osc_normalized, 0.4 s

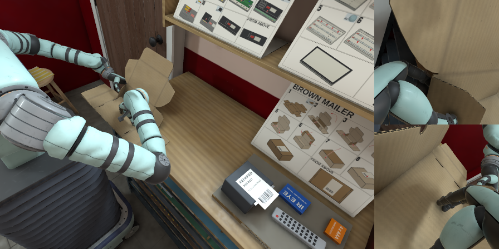R 356 -34 863, 6 2 -100, 5 100 3, 81, tips 13 -9 102, 18 89 104, 4 89 105. L 435 112 886, -37 -88 -30, -88 22 43, 29, tips 13 -16 105, 18 -58 106, 3 -56 106. Base. Camera 46 -661 1536, 52 45 -72, 71 -70 7

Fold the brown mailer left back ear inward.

[0.000, 0.000, 0.000, 0.000, 0.000, 0.000, -0.75, 0.000, 0.000, 0.000, 0.000, 0.000, 0.000, 0.000, 0.000, 0.000, 0.023, -0.084, -0.018, -0.007, 0.041, -0.001, 0.58, 0.007, -0.051, -0.007, 0.000, 0.017, -0.006, 0.000, 0.005, -0.007, 0.000, 0.000, 0.000]
